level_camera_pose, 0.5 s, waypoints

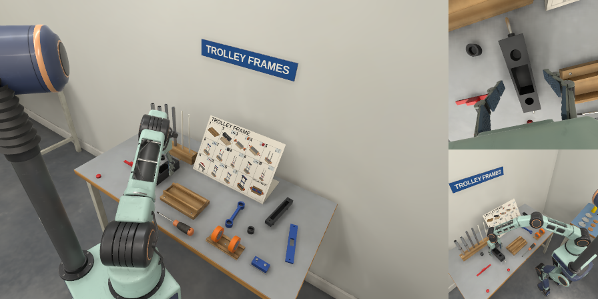R -257 920 1062, -1 100 0, 83 0 -55, 100. Base. Camera 974, 3 60 80, 100 -6 0
R436730516499600500583500445100 B500500500

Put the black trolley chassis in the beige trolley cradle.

R436731516499600500583500445060
